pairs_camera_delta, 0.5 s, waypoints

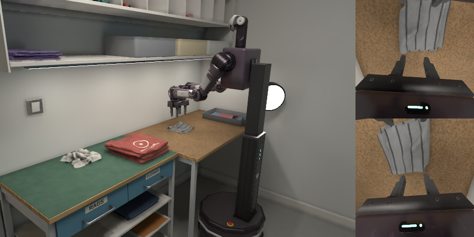R 41 -48 2290, 1 97 25, -79 -14 59, 44. L -27 -25 2199, 1 97 25, 80 14 -59, 43. Base. Camera 1517, 3 -96 -28

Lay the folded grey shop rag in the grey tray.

R: position x=-7 y=+65 z=+22 rotation rx=+0.0 ry=-0.1 rz=+0.1 | L: position x=-8 y=+65 z=+22 | base forward=+0 left=+0 turn_left=+0.0
